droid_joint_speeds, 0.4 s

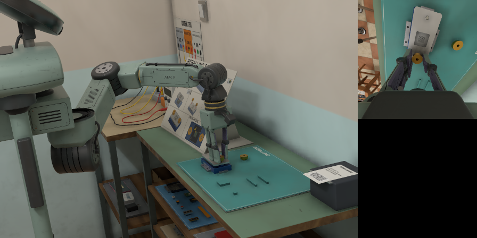R joints -67 109 82 114 -111 -90 -152, 656 52 59, 0 0 -100, 97 23 0, 25. Torso joints 574. Camera 111 -1446 638, 26 92 -27, 95 -30 -11

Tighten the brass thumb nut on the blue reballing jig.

[0.04, -0.18, -0.10, 0.00, 0.12, -0.16, 1.29, 0.83, 0.002]
